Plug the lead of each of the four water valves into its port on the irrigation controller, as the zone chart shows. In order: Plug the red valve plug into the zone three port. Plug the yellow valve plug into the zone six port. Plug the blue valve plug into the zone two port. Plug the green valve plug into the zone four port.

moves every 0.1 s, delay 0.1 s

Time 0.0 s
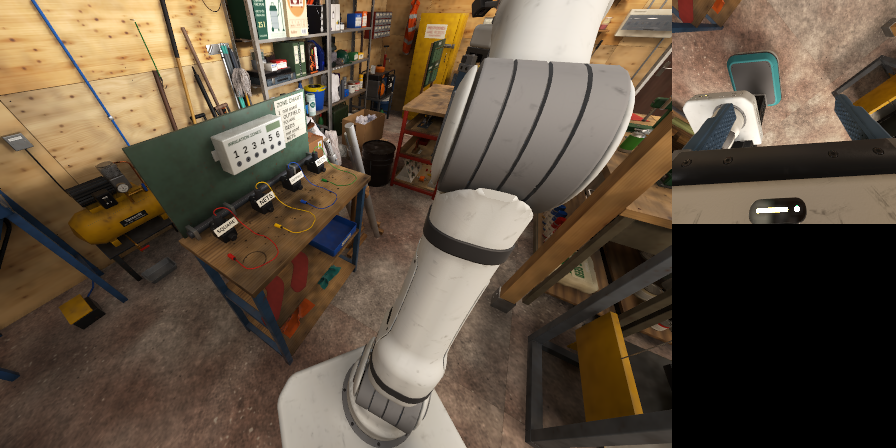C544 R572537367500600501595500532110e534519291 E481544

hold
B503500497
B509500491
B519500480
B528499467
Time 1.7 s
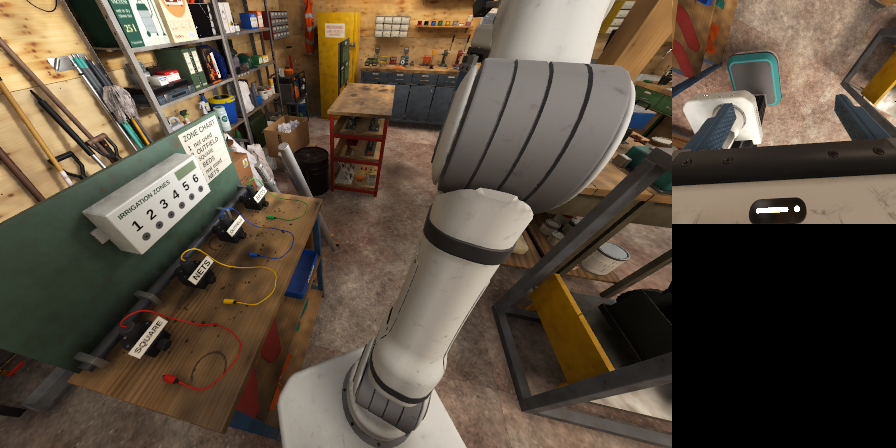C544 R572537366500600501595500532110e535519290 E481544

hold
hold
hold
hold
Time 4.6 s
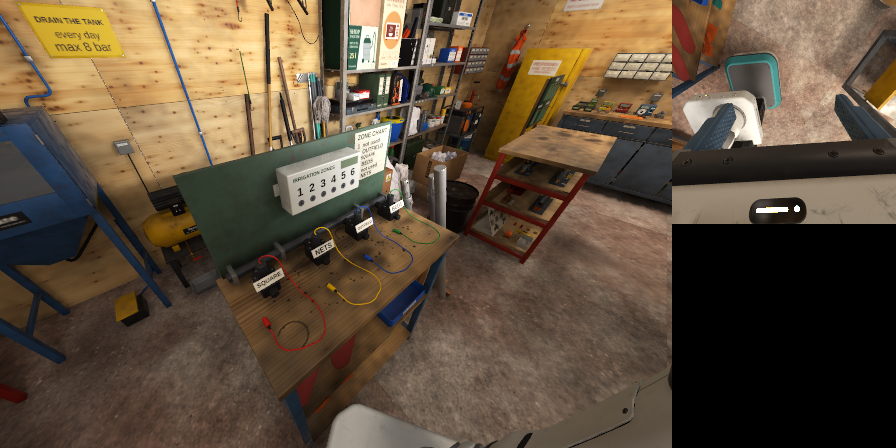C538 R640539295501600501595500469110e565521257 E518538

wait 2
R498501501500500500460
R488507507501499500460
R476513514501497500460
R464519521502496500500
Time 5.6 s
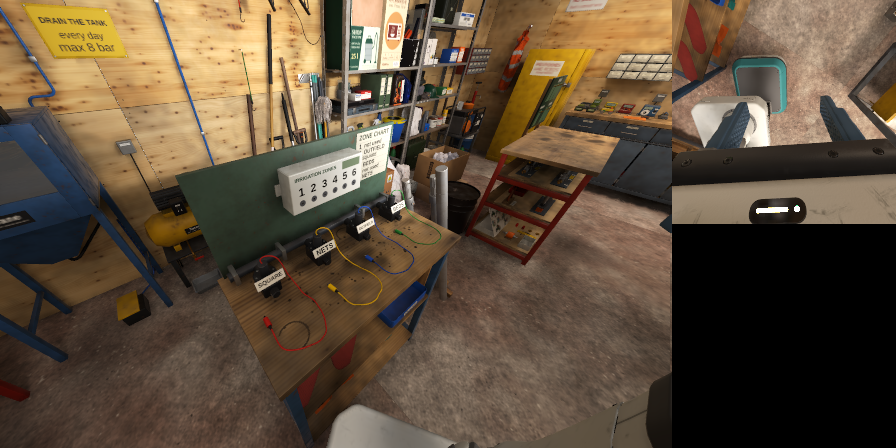C538 R621551307500600504597501477069e549519250 E518538

R455525526504492501468
R454525526504492501500
R454525525504492501500
R453525524505491501500
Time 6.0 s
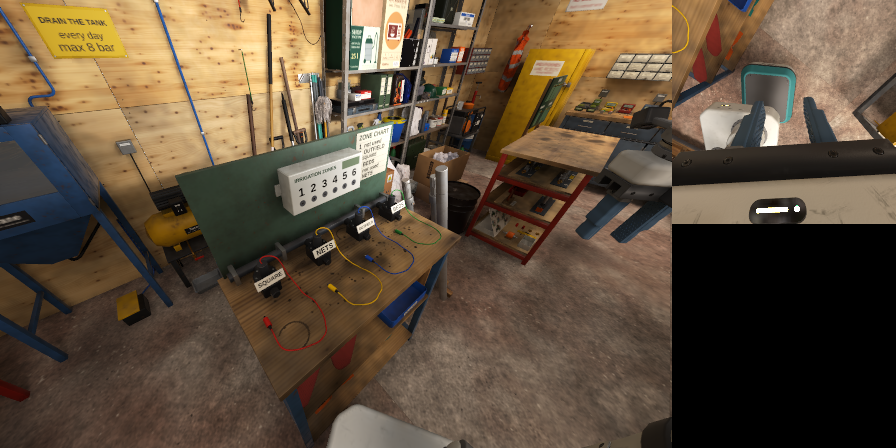C538 R604560317498600509599503487037e544519245 E518538

R452525522505490501500
R452525520505490501500
R452526519505490502500
R451526518505490502500
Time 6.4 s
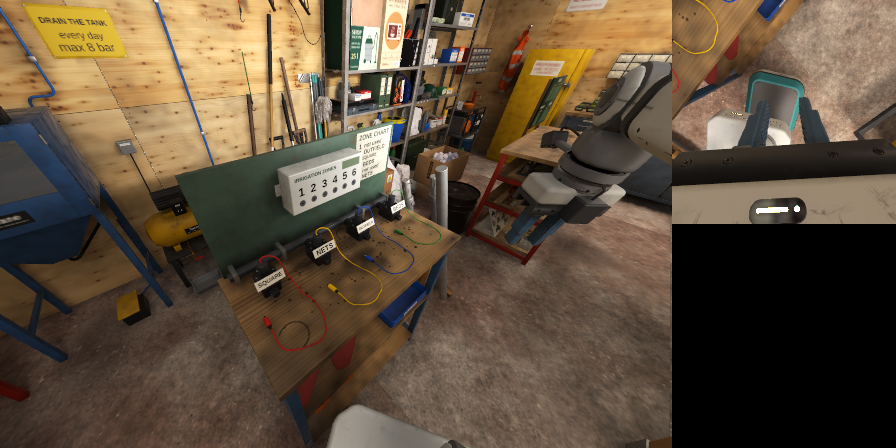C538 R582573328496599515600504503032e541519236 E518538

R450526517505490501500
R449526515505490501500
R449526513505489502500
R449526511505489502500
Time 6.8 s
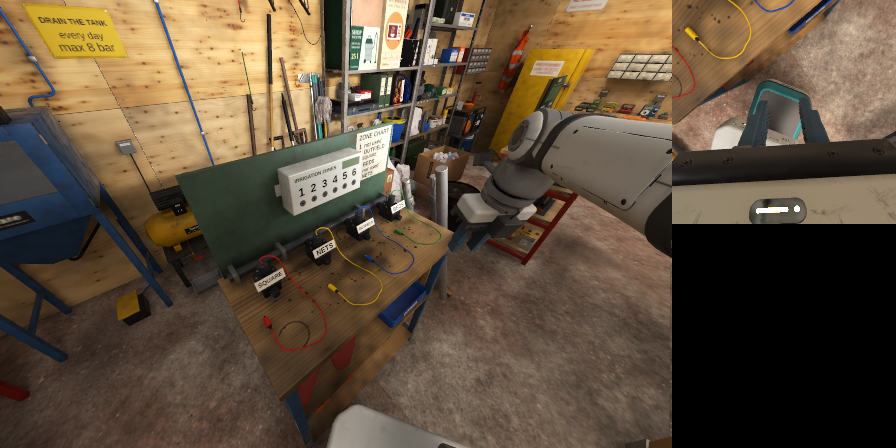C538 R561584334492598520598504517032e543520232 E518538

R449526509506490502500
R449526508505490501500
R449526506505490501500
R448526505505490502500
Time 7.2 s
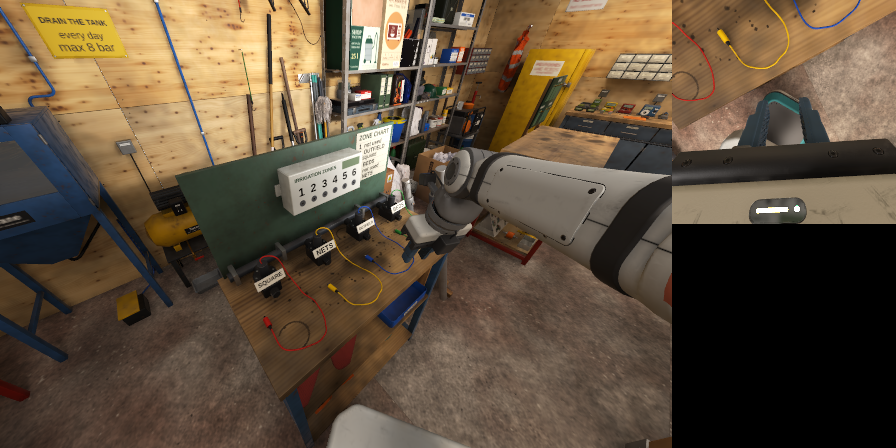C538 R540595338487596526595504532032e547520232 E518538

R448526503505490502500
R447525501504491501500
R447526499504491501500
R448526497504491502500
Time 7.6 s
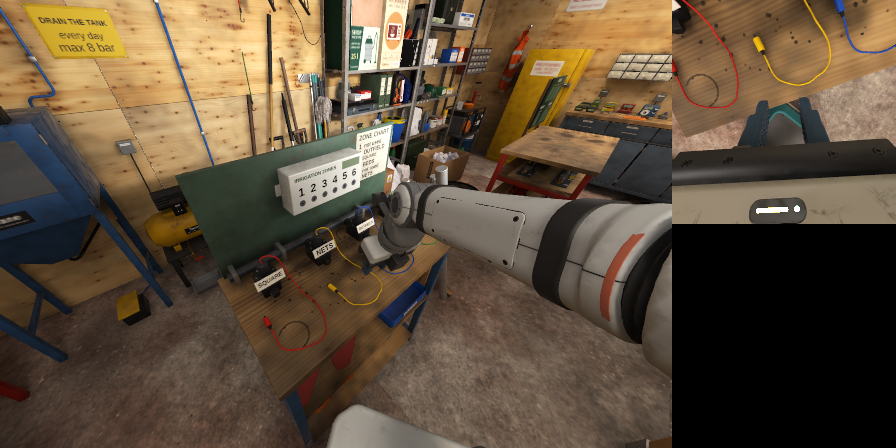C538 R518606339483594529590503544032e550519238 E518538

R448526495504492502500
R448525495504493501500
R448525493503493501500
R448525491503493501500
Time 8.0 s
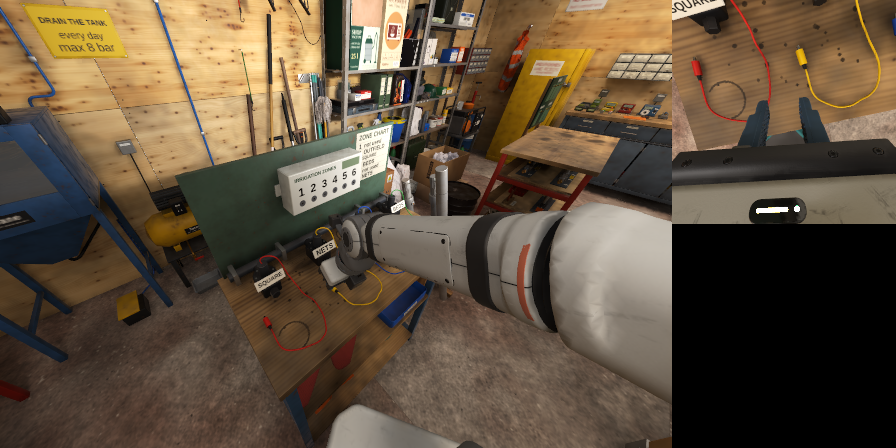C538 R499615337479592532585501553032e549519244 E518538

R448525490503494501500
R448525490502496501500
R450525490
R455523491500499501500
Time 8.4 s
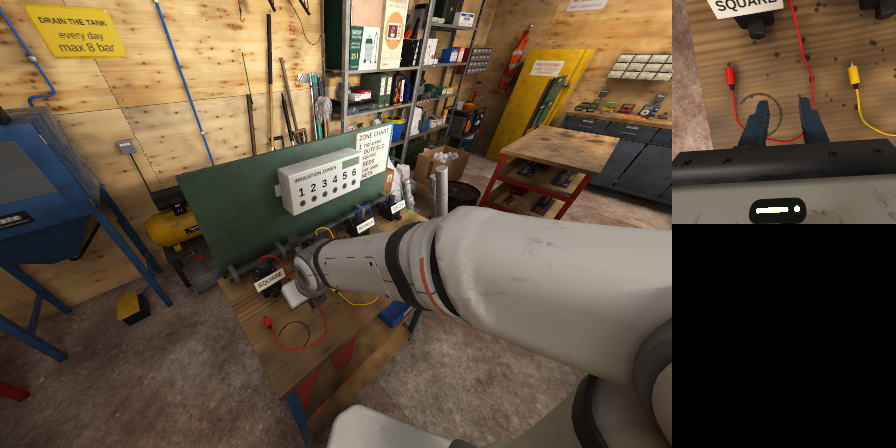C538 R475627332475591534580500560032e538520258 E518538

R460519492
R468515494
R477512495
R488506498
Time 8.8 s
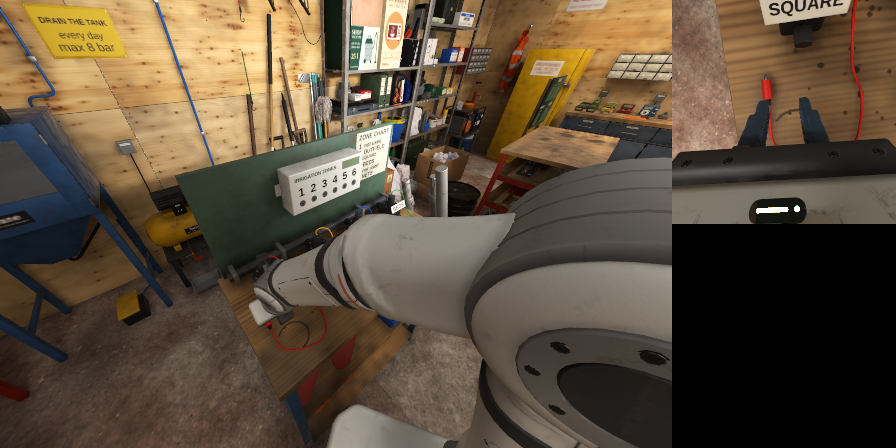C538 R461634329475591534580500560032e530521263 E518538

R496502499
hold
R500500500
R499501501
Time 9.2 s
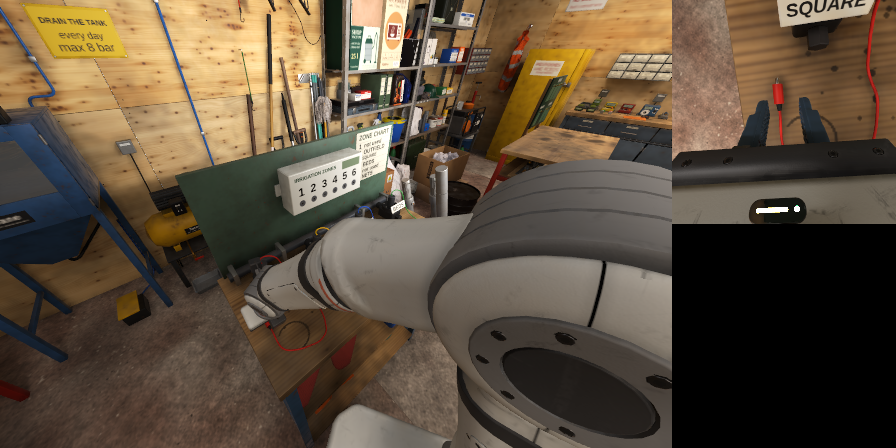C538 R458636328474591533580500560032e527522264 E518538

R494510503
R489521504500499500500
R488527504
R492526503
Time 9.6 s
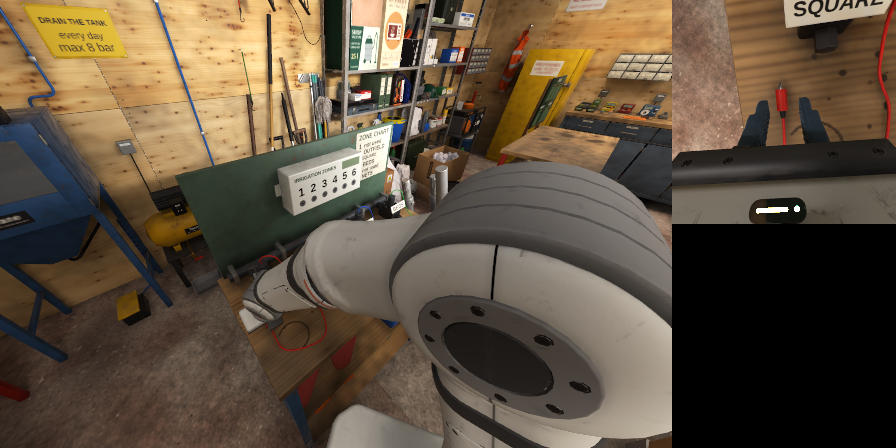C538 R454643330474591533579500561032e521524269 E518538

R496520502
R498514501
R500507500
hold
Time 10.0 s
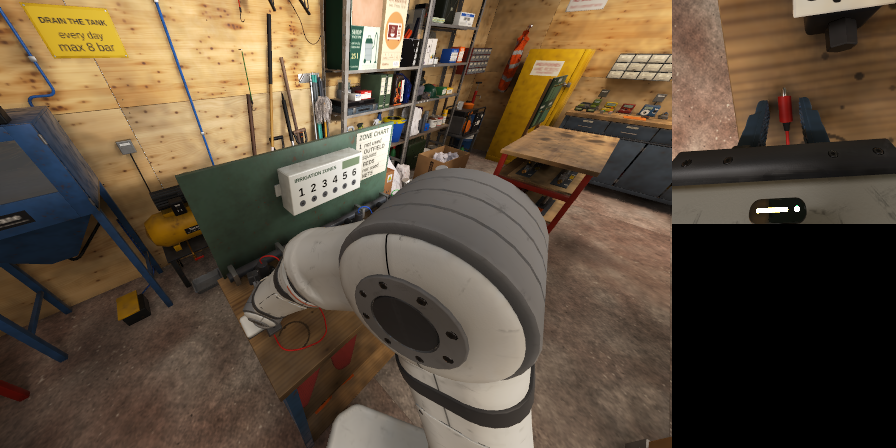C538 R453649330474591533579500561032e517527272 E518538

hold
R500501500500500500468
hold
hold
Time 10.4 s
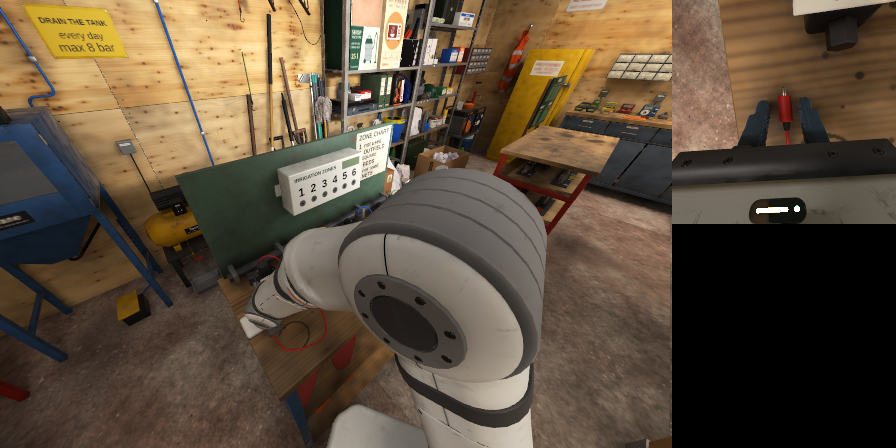C538 R453649330474590533579500561032e516527273 E518538

hold
hold
hold
hold
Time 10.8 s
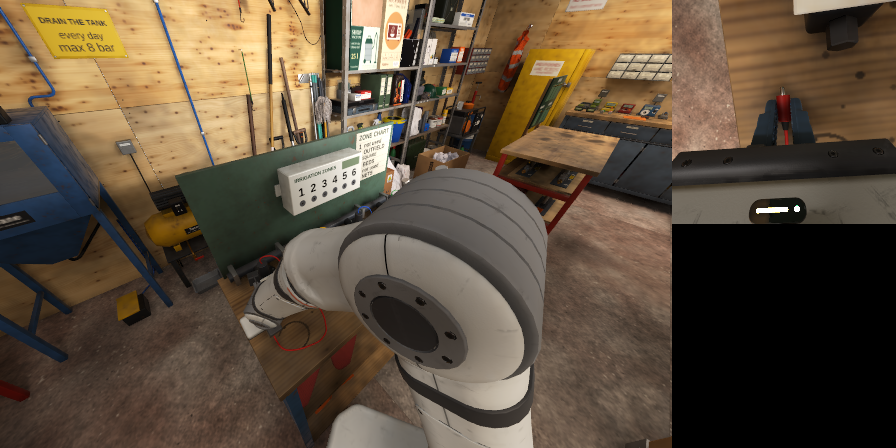C538 R453649330474590533579500561013e516527273 E518538

hold
R504489503
R509476505
R514461507
R518453509
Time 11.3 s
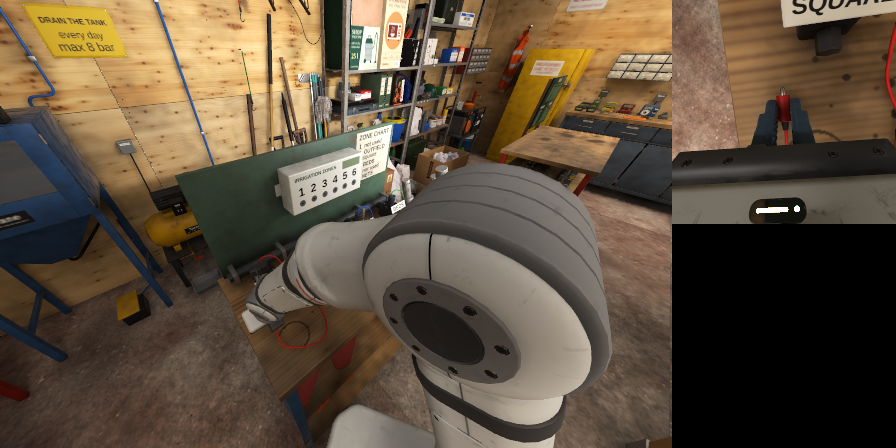C538 R456641332474590533579500561013e523524269 E518538

R520451513
R523453517500499499500
R526457523
R530462529
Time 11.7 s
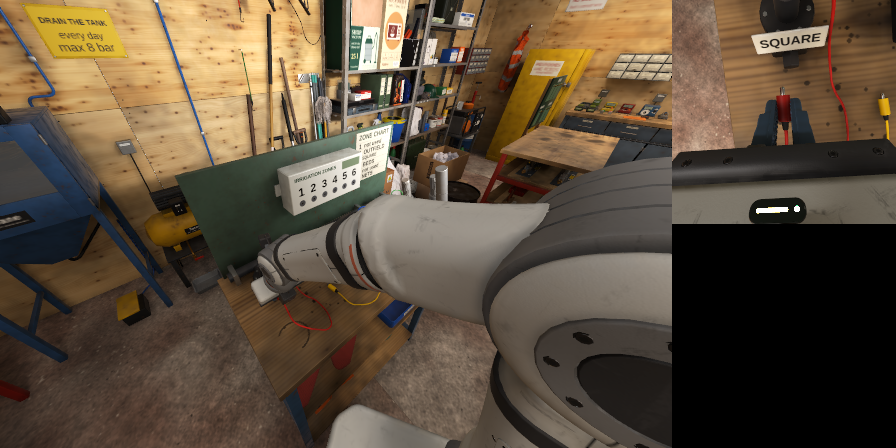C538 R465623337474591533578500562013e533521262 E518538

R532470534500500500500
R533476538500499500500
R533480540
R534482541
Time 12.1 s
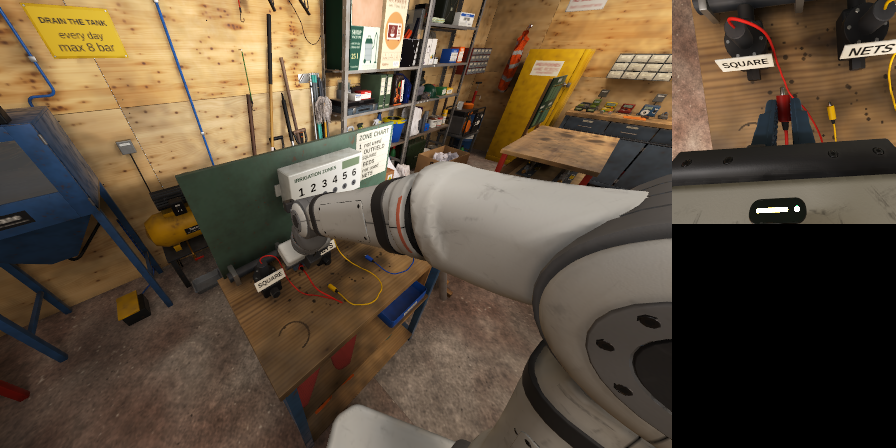C538 R480610354473591532578501563013e539520261 E518538

R534483541501499500500
R534484541
R534484542
R534484542
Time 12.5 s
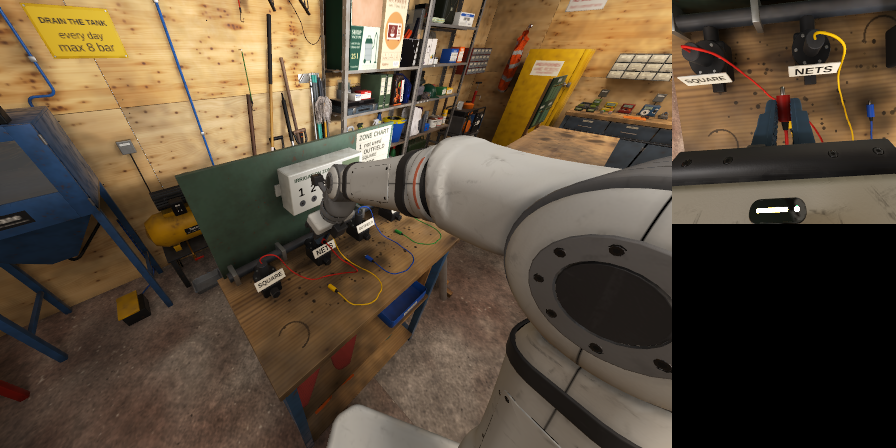C538 R493604369473590533577500564013e539521266 E518538

R532484543500500500500
R527486545
R516490548
R505494547
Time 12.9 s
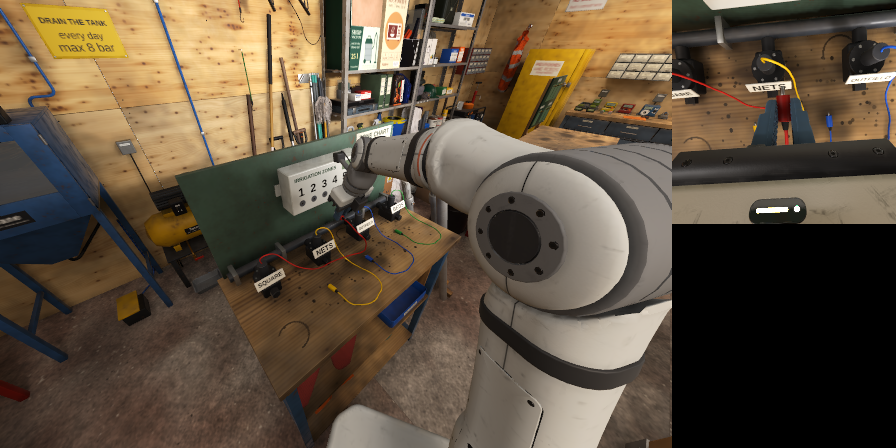C538 R505597387472591532577501564013e540523278 E518538

R493499540
R486502531
R485503521
R488502514
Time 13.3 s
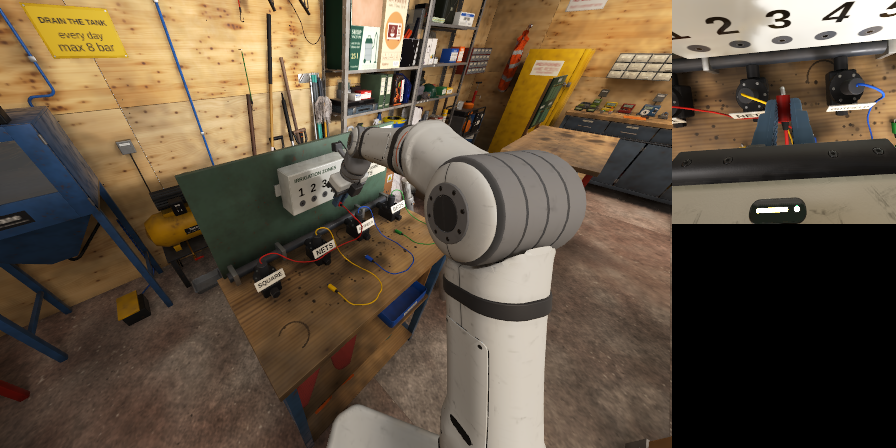C538 R502597403473591532577500564013e538530293 E518538

R493501506
hold
hold
hold
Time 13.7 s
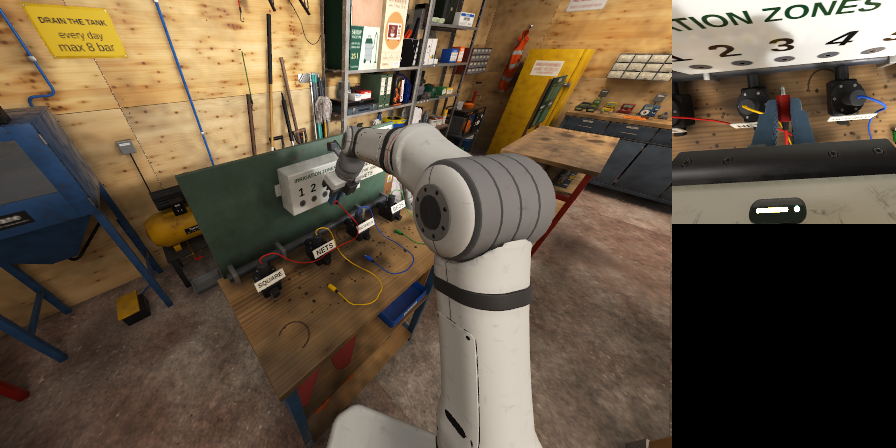C538 R500597405473590533577500564013e536532296 E518538

R497499507
R493499513
R491499515
R493499511
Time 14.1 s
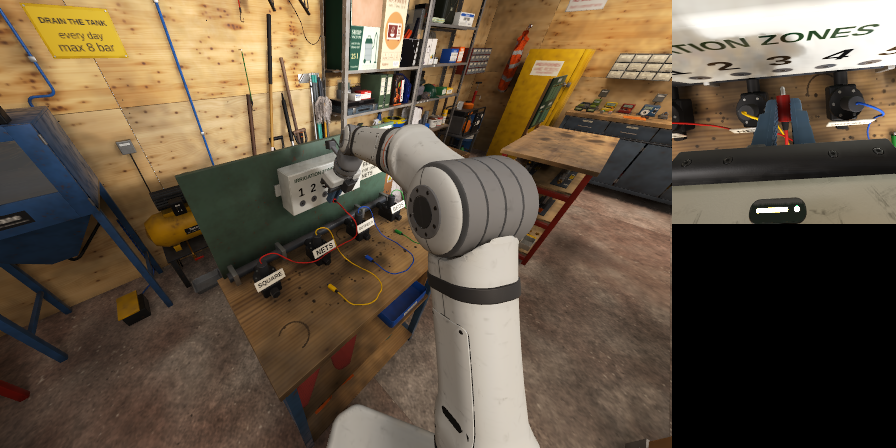C538 R497597409473591532577500564013e535534300 E518538

R495499507
R496500505
R495500505501500500500
R495500505
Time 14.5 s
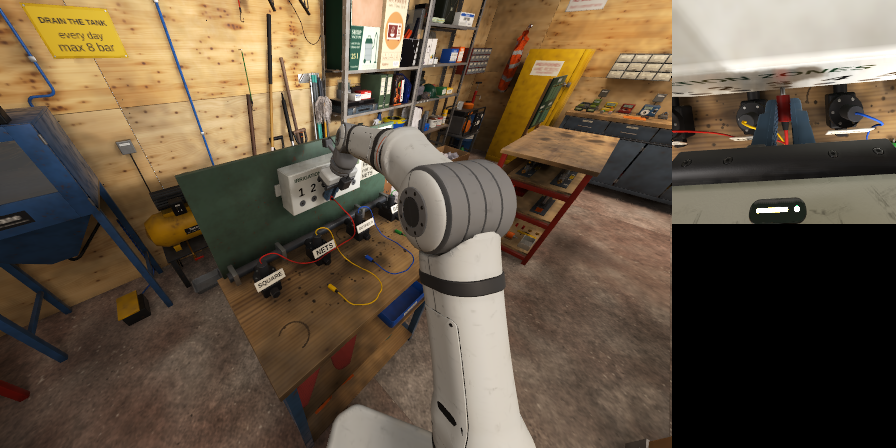C538 R496597412473591533577500564013e533536303 E518538

R494500506502500501500
R493500508502500502500
R493500508
R493500509
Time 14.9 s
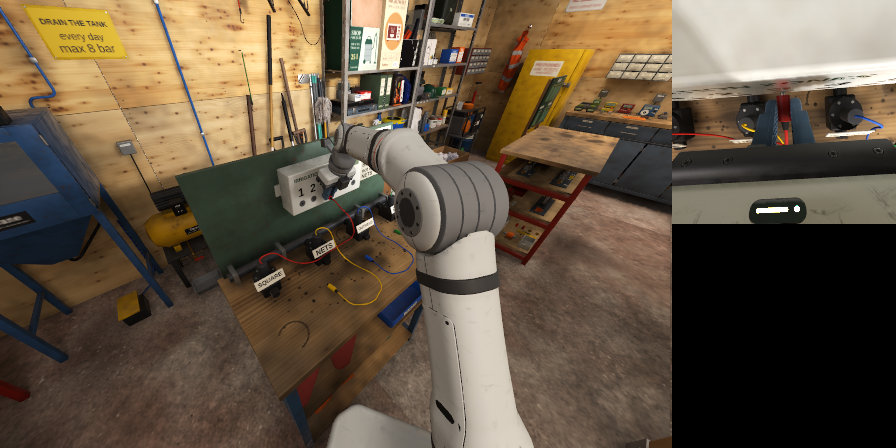C538 R494597413472590533577500564013e533537305 E518538

R494500506
hold
hold
R497500503501500501500
R499500501500500500500
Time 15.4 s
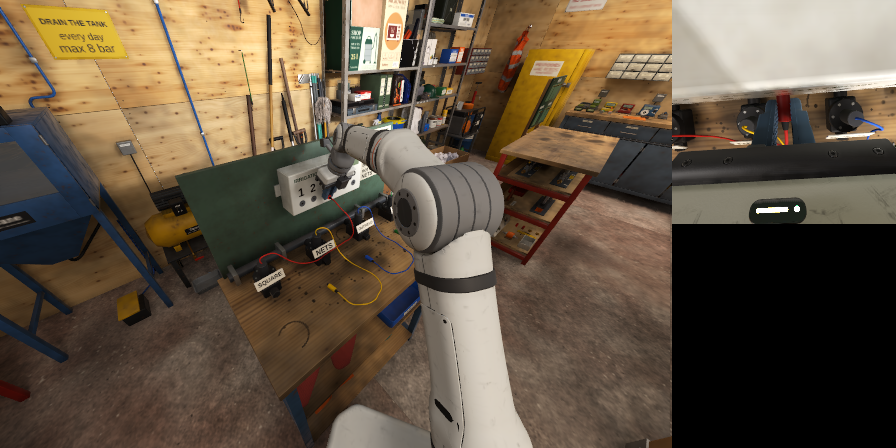C538 R494597414473590533577500564013e532538305 E518538

R500500500
R501500499500500499500
hold
hold
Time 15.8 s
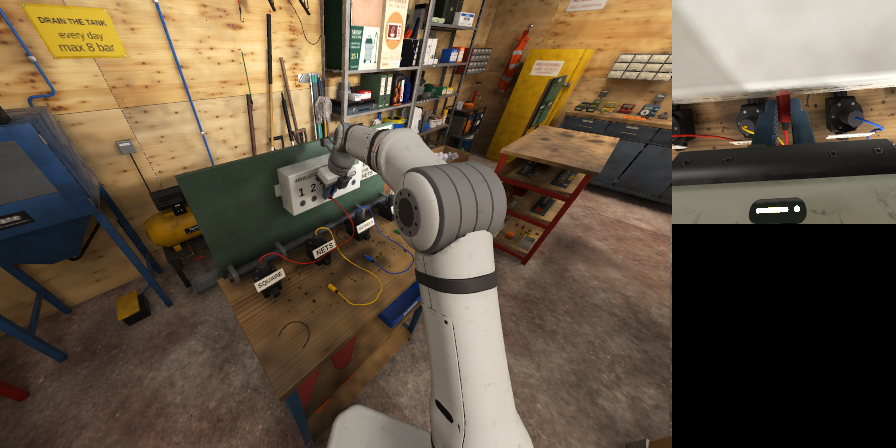C538 R495597413473591533577500564013e533537304 E518538

R501500499499500500518
hold
hold
hold
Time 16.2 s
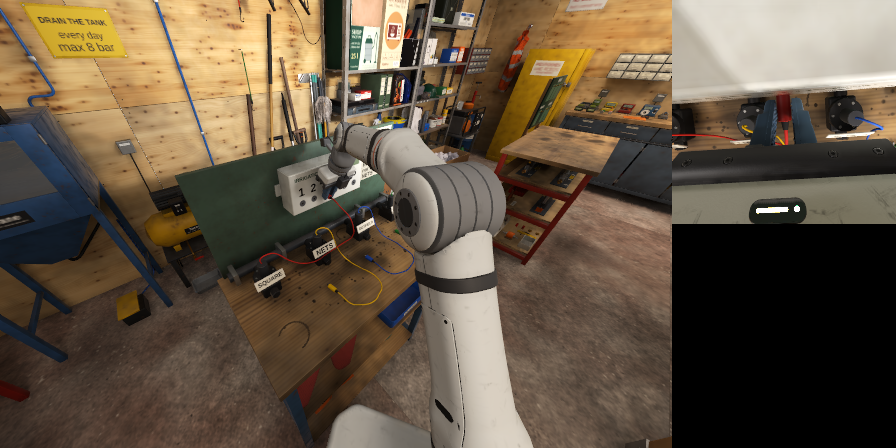C538 R495597413473591532577500564020e533537304 E518538

hold
hold
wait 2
R505489492
R511479483
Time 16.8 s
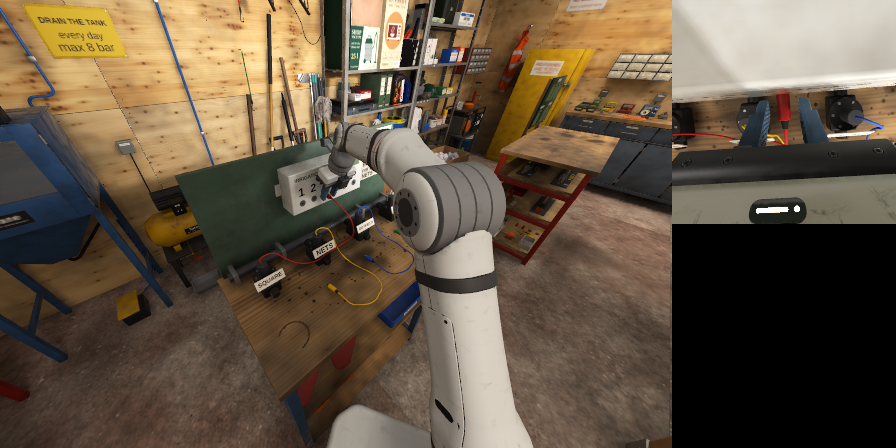C538 R495596412473591532577500564031e533536303 E518538

R518478468
R521487457
R522497450500499500500
R522503448500498500500
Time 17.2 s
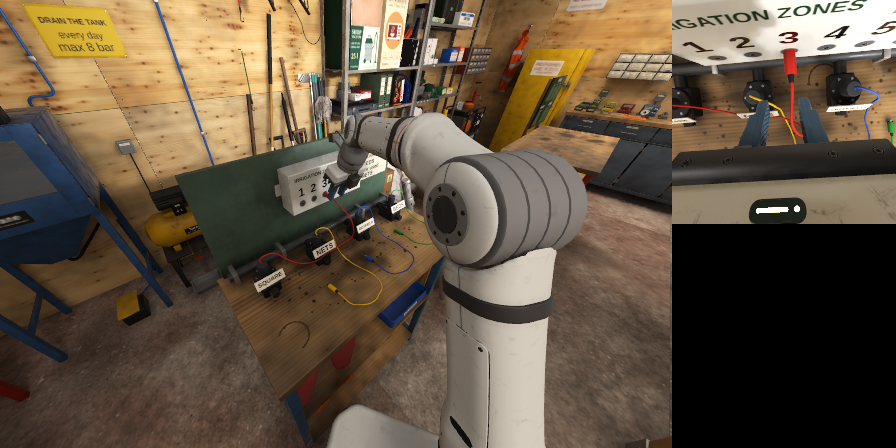C538 R502590399473591532577500564031e537529292 E518538

R518512449500497500500
R513520452500497500500
R507530457499497499500
R500538462499497499500
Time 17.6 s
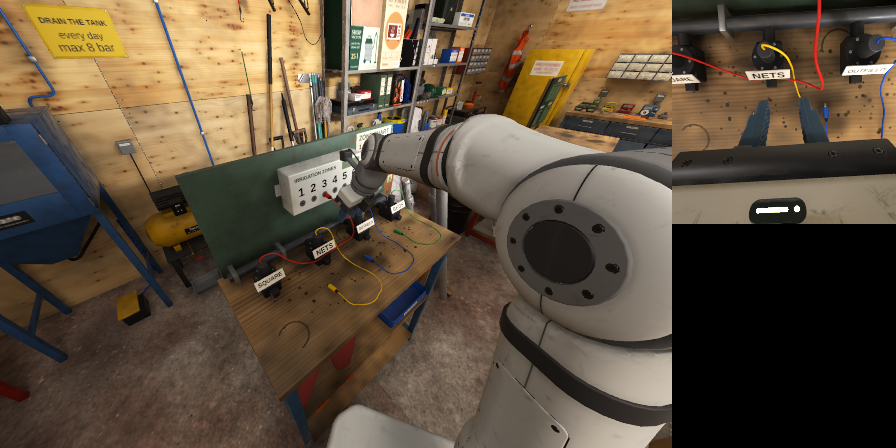C538 R509598376472591532574500567031e543521270 E518538

R494545469499496500500
R490548475500496500500
R488549479500497500500
R487548480500497500500
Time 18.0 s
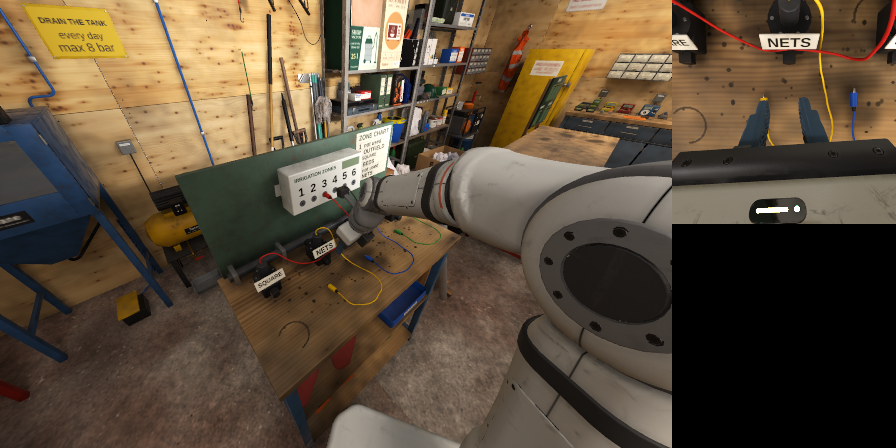C538 R506615366470591530571500571031e543521267 E518538

R488543482
R490537485
R492529488500499500500
R494522490
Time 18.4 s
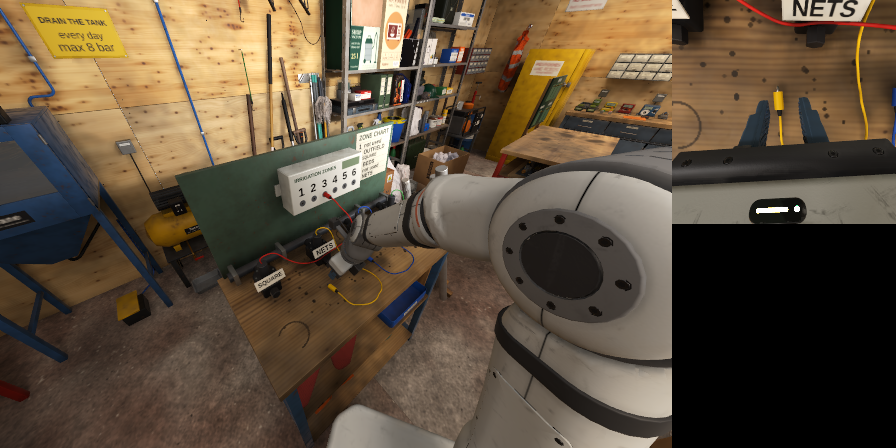C538 R501633359470591529569500572031e540522271 E518538

R497511495
R499504498
hold
hold
R498510502
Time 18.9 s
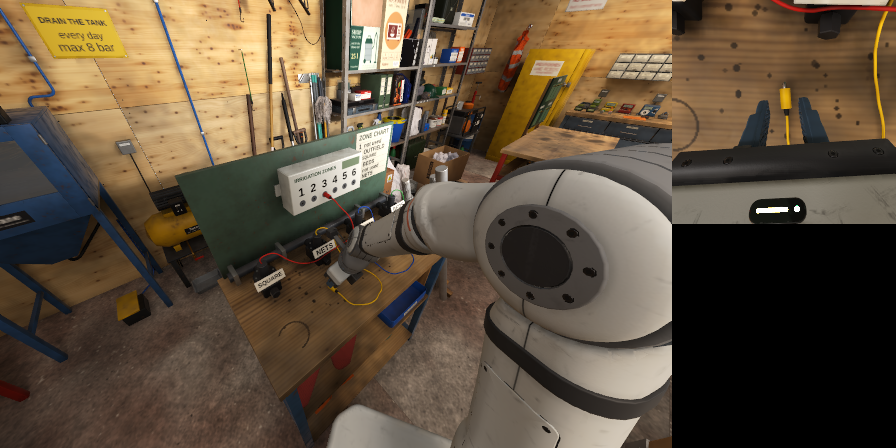C538 R500637357470591529569500573031e539522274 E518538

R496520505
R496526505
R497523503
R499517501
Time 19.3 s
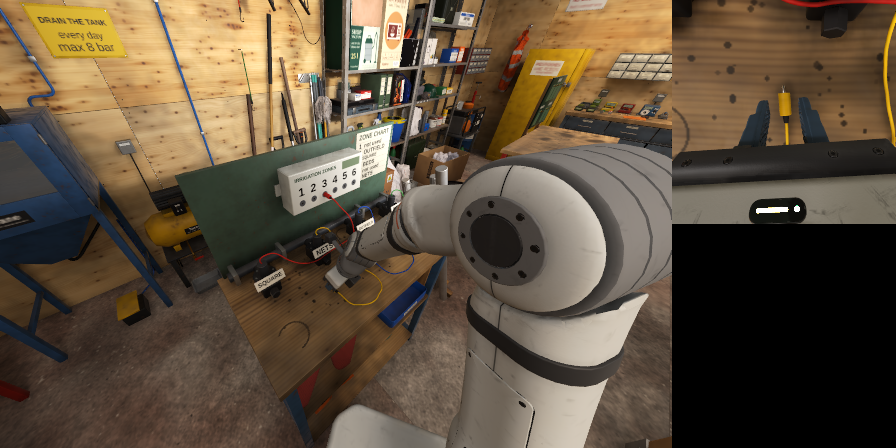C538 R499644358470591529569500573031e537524279 E518538

R499511501
R500506501
hold
R500500500500500500468
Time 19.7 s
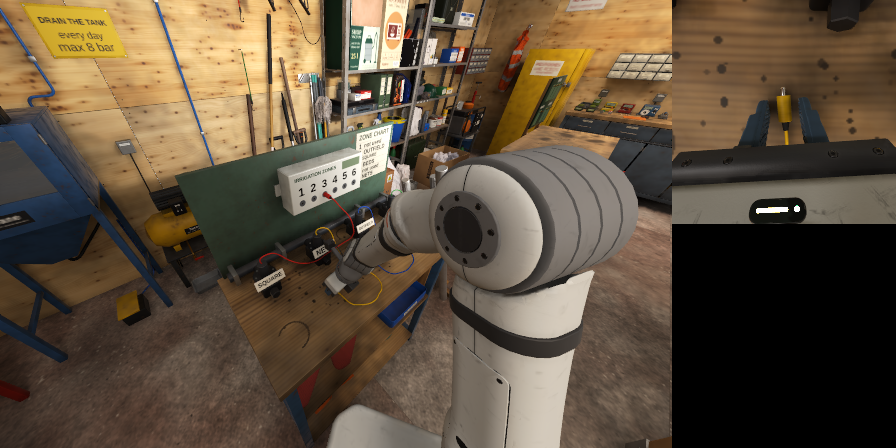C538 R498649359470591529569500573032e535526284 E518538

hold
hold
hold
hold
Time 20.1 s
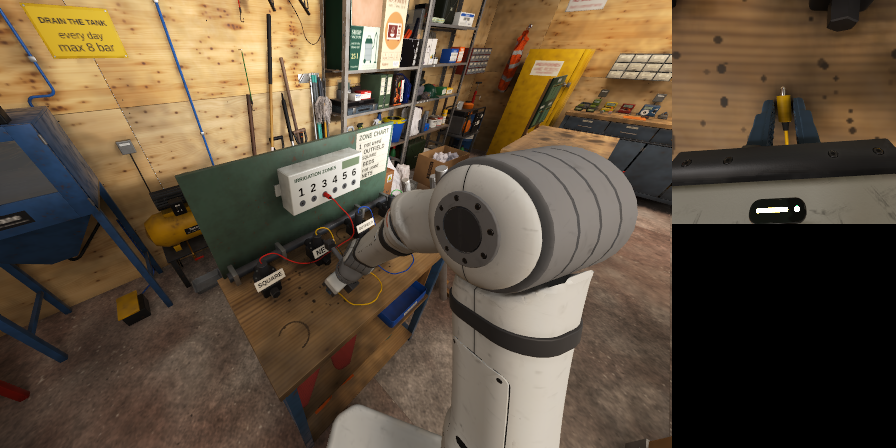C538 R498649359470591529569500573014e535526284 E518538

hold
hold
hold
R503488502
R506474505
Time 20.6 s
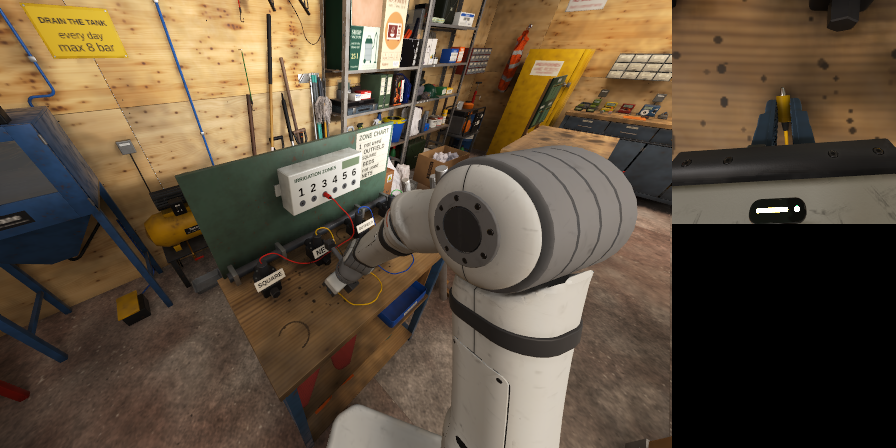C538 R498649359470591529569500573013e535526284 E518538

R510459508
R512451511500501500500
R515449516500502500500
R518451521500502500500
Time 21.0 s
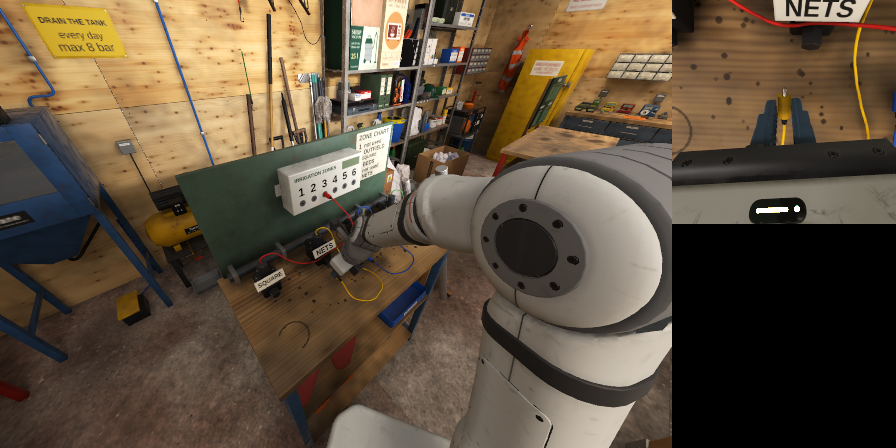C538 R503632363470591530569500572012e539523275 E518538

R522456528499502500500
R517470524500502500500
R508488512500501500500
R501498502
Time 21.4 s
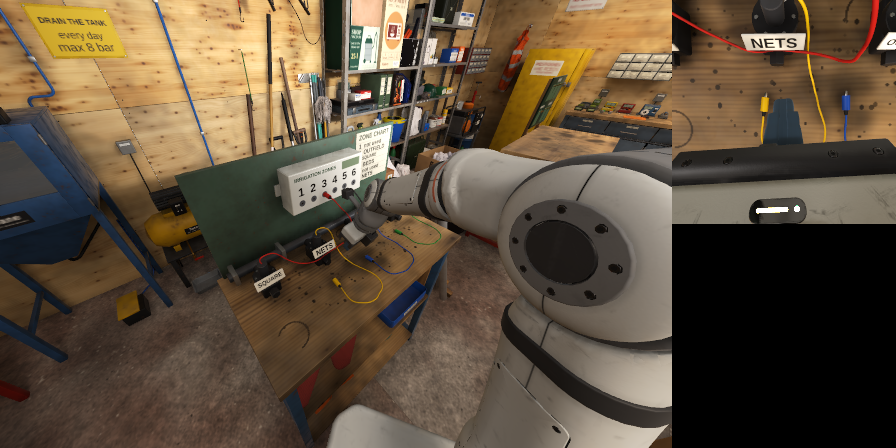C538 R510616372470591530571500570000e542522272 E518538

hold
R500501499500500500532
R497508496500502500500
R494518491500505500500
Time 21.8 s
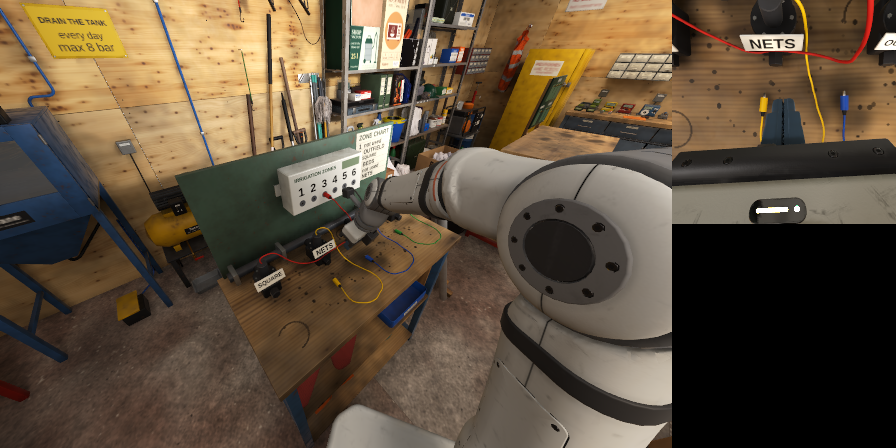C538 R510617372470591530571500570005e542522273 E518538

R491527486500508500500
R489532484500511500500
R489531484500510500500
R491527486500508500500
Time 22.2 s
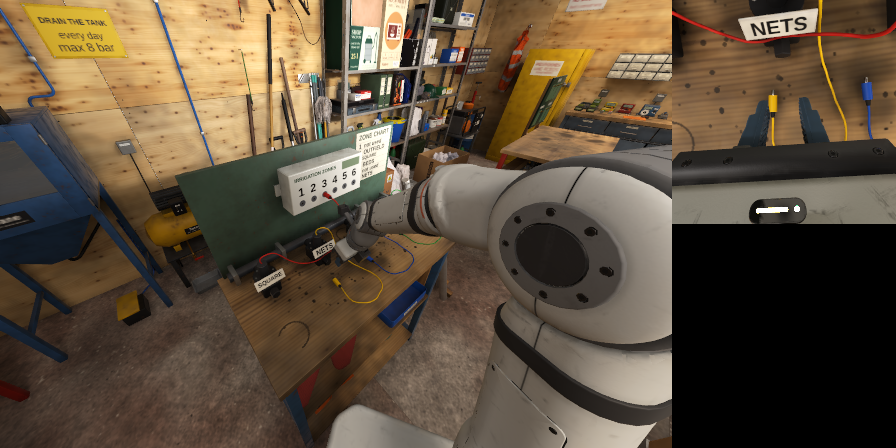C538 R506628366474591533580500560032e541522273 E518538

R493522488500505500500
R494517491
R497510495500501500500
hold
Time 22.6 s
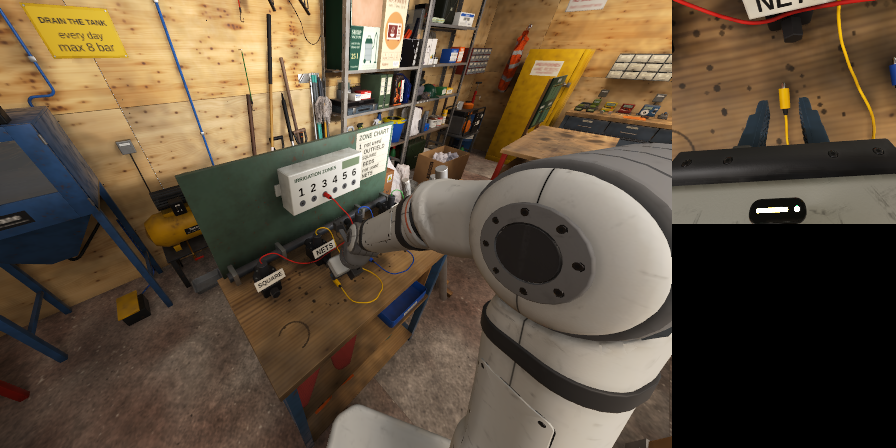C538 R503637362476591535583500556032e539523274 E518538

hold
hold
R498510503
R496521506
R496526506
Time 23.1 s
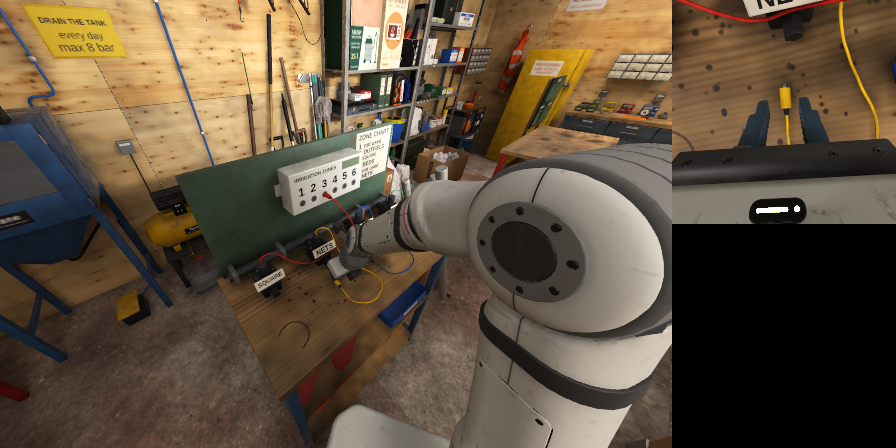C538 R503638362476591535583500555032e538523276 E518538

R498523504
R499517502
R499512501
hold
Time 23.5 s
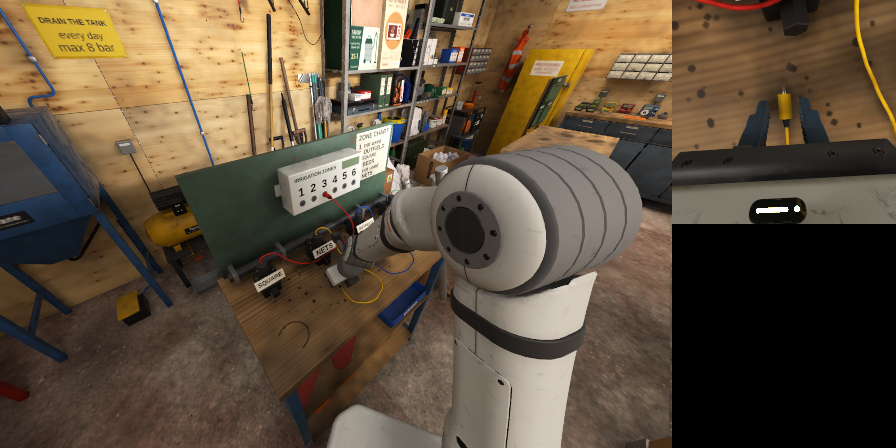C538 R502648364477591535583500555032e535526285 E518538

hold
R500500500
R500500501500500500468
R500500500
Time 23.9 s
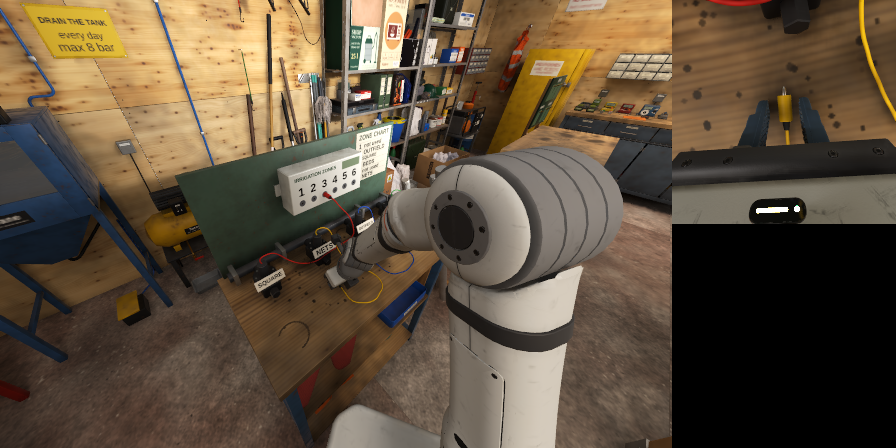C538 R502649364477591535583500555032e535527285 E518538

hold
hold
hold
hold
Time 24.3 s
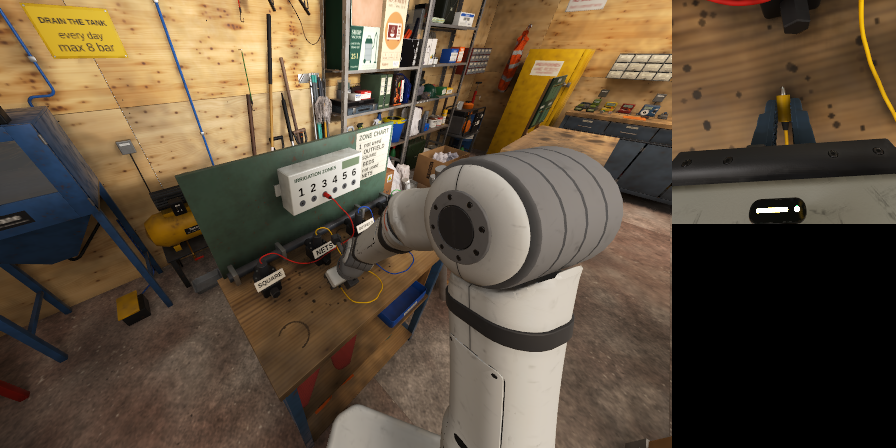C538 R502649364477591535583500555013e535527285 E518538

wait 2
R503488503
R505475505
R509461507
R510453509500499500500
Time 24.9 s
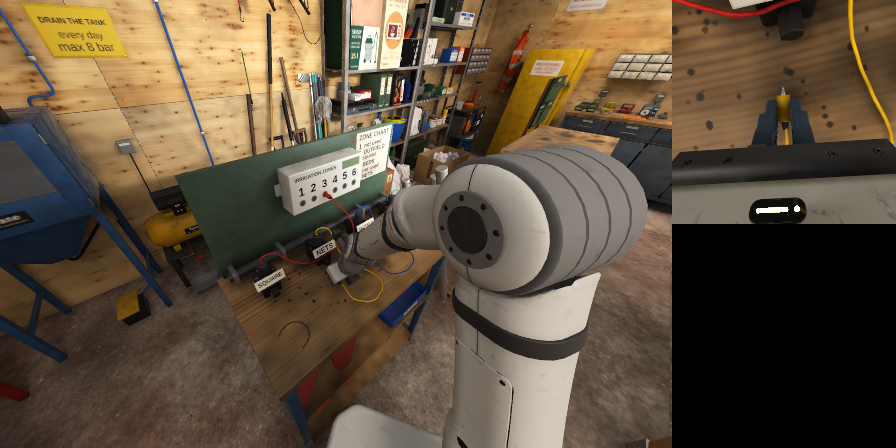C538 R503644365476591535583500555013e536525282 E518538

R513450514500498500500
R516451518500498500500
R519456524500498500500
R522460529500498500500
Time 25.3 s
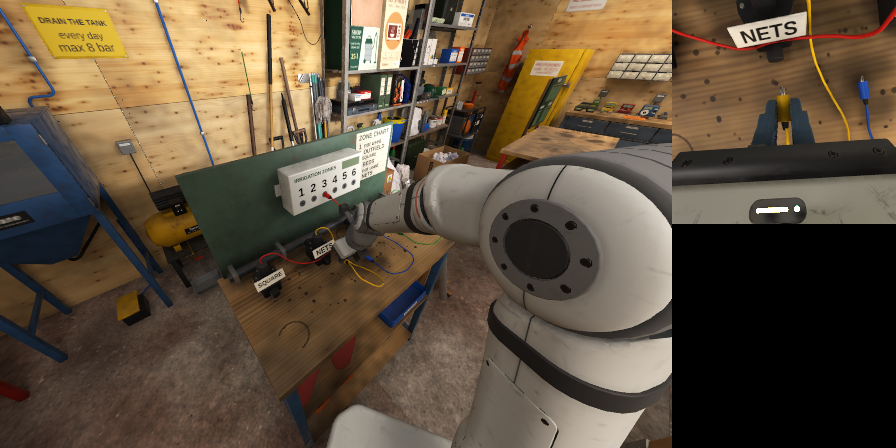C538 R508625370476591534582500557013e541522274 E518538

R525466535500497500500
R526472538500497500500
R527476540501497500500
R527478541501497499500
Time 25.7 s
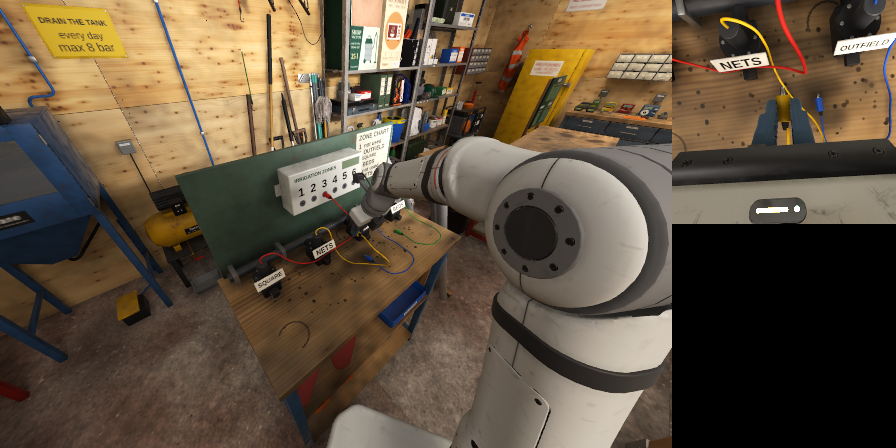C538 R518610384474591533580501560013e543523278 E518538

R527479542
R526480544500498500500
R520482547500498500500
R512484549
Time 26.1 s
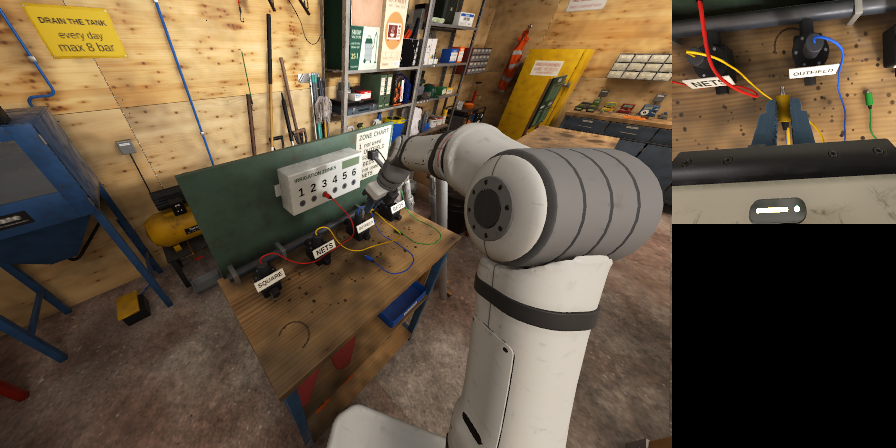C538 R530601401473591532578500563013e546529292 E518538

R499490548
R488495545
R481500537
R480503528
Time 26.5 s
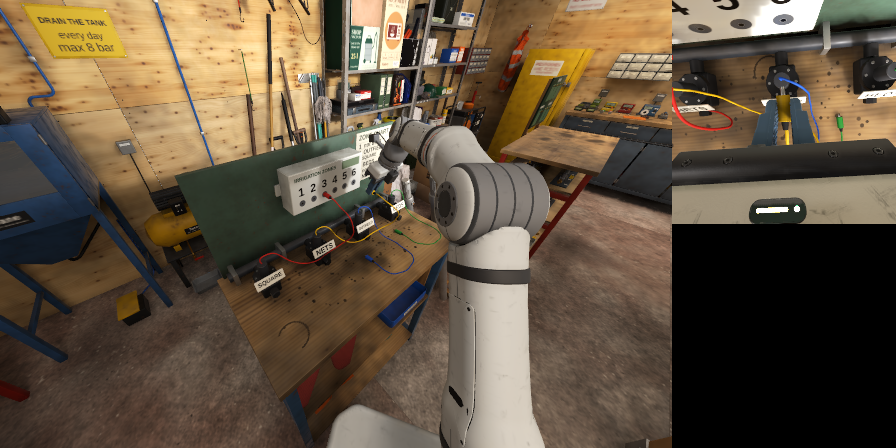C538 R531596421473591532577500564013e547540310 E518538

R484502519
R488501513
R494501507
hold
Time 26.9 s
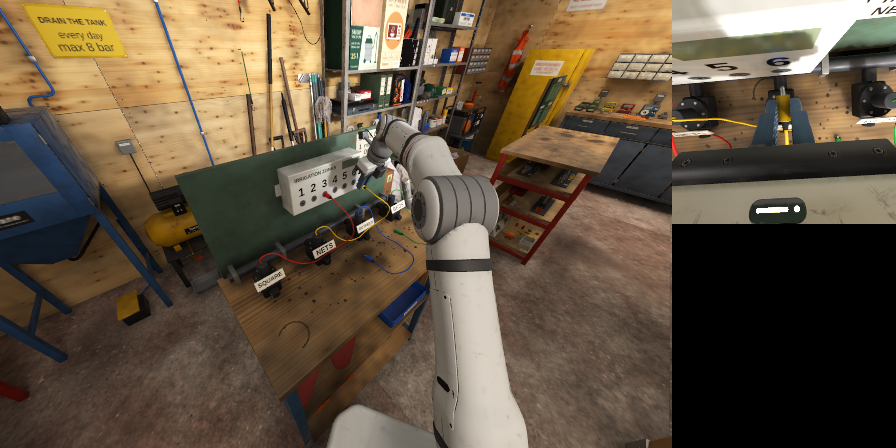C538 R524597430473591532577500564013e544548319 E518538

hold
hold
R498499503
R496498506
